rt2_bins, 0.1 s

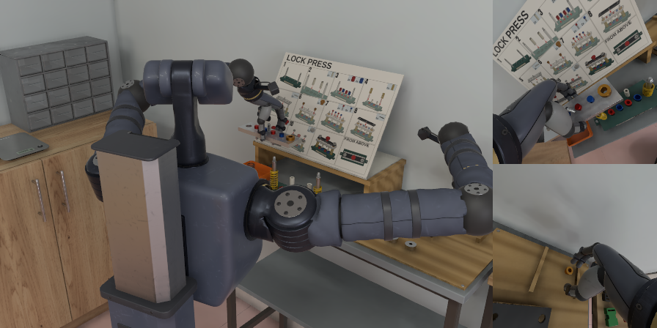R 566 -496 895, -1 1 -100, 86 -51 -1, 44, tips 15 17 124, 24 77 125, 6 76 125, -10 40 66, -21 39 59. L 530 38 997, 0 0 -100, -96 29 0, 49, tips 15 -14 124, 24 -78 125, 7 -78 125, -10 -42 56, -22 -42 51. Base. Camera -777 -562 1561, 81 42 -42, 46 -89 -1

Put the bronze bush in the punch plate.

0 132 121 125 128 128 127 138 128 128 128 128 128 128 128 128 128 128 128 128 128 128 128 123 112 128 128 128 128 162 128 128 128 128 128 128 128 128 128 128 128 128 128 128 128 128 128 128
